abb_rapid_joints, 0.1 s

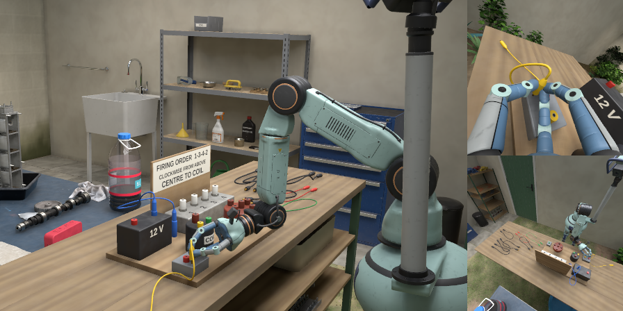R joints -7 51 123 125 75 -89, 472 260 926, 45 86 -25, 88 -47 -2, 5, tips 0 -20 146, 4 2 146, -5 1 146. Torso joints 311. Base. Camera -249 1279 1491, 50 -83 -24, -85 -52 3
MoveAbsJ [-6.7,51.4,123.3,124.7,74.8,-88.8], vmax, fine, tool0;
g_MoveTo 4.6;
Set_thumb [0.0,-20.5,145.5];
Set_index [4.5,2.1,146.0];
Set_middle [-5.3,1.5,146.3];
Set_torso [310.7];
Set_base [0.0,0.0,0.0];

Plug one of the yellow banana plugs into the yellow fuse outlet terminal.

MoveAbsJ [-6.8,52.4,122.7,124.8,75.0,-89.1], vmax, fine, tool0;
g_MoveTo 25.8;
Set_thumb [0.0,2.9,132.8];
Set_index [-25.6,-14.7,118.7];
Set_middle [25.7,-15.5,117.3];
Set_base [0.0,0.2,0.0];
